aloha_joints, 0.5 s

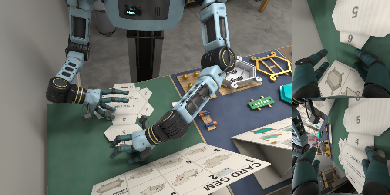R joints 10 14 -4 102 77 -98 106, 421 -85 69, -8 86 -50, 9 -49 -87, 112, tips 19 -66 131, 19 64 131, -19 63 132, -19 -65 131. L joints 54 15 -59 63 84 -50 -57, 601 -49 46, 23 -73 -65, -2 66 -75, 64, tips 19 40 131, 19 -40 131, -19 -40 131, -19 40 131. Torso joints 731. Base. Camera 778 33 654, -57 -1 -82, -4 100 2
[0.938, 0.262, -1.038, 1.097, 1.471, -0.873, -1.001, 0.58, 0.019, 0.040, 0.131, 0.019, -0.040, 0.131, -0.019, -0.040, 0.131, -0.019, 0.040, 0.131, 0.169, 0.253, -0.068, 1.773, 1.343, -1.718, 1.842, 1.00, 0.019, -0.066, 0.131, 0.019, 0.064, 0.131, -0.019, 0.063, 0.132, -0.019, -0.065, 0.131, 0.731, 0.000, 0.000, 0.000]

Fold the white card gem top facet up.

[0.902, 0.334, -1.057, 1.243, 1.407, -0.839, -0.922, 0.58, 0.019, 0.041, 0.131, 0.019, -0.040, 0.131, -0.019, -0.041, 0.132, -0.019, 0.040, 0.131, 0.166, 0.249, -0.068, 1.767, 1.345, -1.714, 1.835, 1.00, 0.019, -0.066, 0.131, 0.019, 0.067, 0.131, -0.019, 0.072, 0.128, -0.019, -0.065, 0.131, 0.731, 0.000, 0.000, 0.000]
